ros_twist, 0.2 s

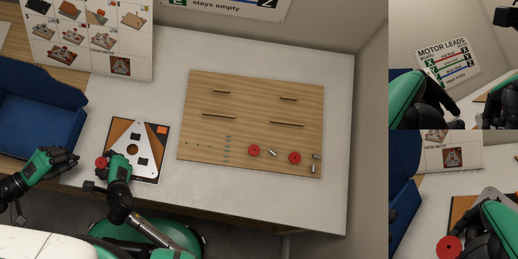R 333 74 52, 20 66 -72, 96 -28 0, 20, tips 15 21 124, 15 70 125, 6 44 66, -10 41 59, -22 41 54. L 314 130 133, 43 -63 -64, -60 34 -73, 0, tips 15 -36 125, 16 -57 125, 6 -44 74, -10 -40 66, -22 -39 60. Base. Camera 124 -239 1146, 30 4 -95, 12 -99 0

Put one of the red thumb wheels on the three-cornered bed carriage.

right_twist: {linear: {x: 0.000, y: 0.000, z: -0.018}, angular: {x: 0.00, y: 0.00, z: 0.00}}
right_gripper: {position: 0.005}
right_thumb: {thumb_x: -0.001, thumb_y: -0.012, thumb_z: 0.004}
right_index: {index_x: -0.001, index_y: 0.013, index_z: 0.006}
right_middle: {middle_x: 0.000, middle_y: 0.000, middle_z: 0.000}
right_ring: {ring_x: 0.000, ring_y: 0.000, ring_z: 0.000}
right_little: {little_x: 0.000, little_y: 0.000, little_z: 0.000}
left_twist: {linear: {x: 0.000, y: 0.000, z: 0.000}, angular: {x: 0.00, y: 0.00, z: 0.00}}
left_gripper: {position: 0.000}
left_thumb: {thumb_x: 0.000, thumb_y: 0.000, thumb_z: 0.000}
left_index: {index_x: 0.000, index_y: 0.000, index_z: 0.000}
left_middle: {middle_x: 0.000, middle_y: 0.000, middle_z: 0.000}
left_ring: {ring_x: 0.000, ring_y: 0.000, ring_z: 0.000}
left_little: {little_x: 0.000, little_y: 0.000, little_z: 0.000}
cmd_vel: {linear: {x: 0.000, y: 0.000}, angular: {z: 0.00}}
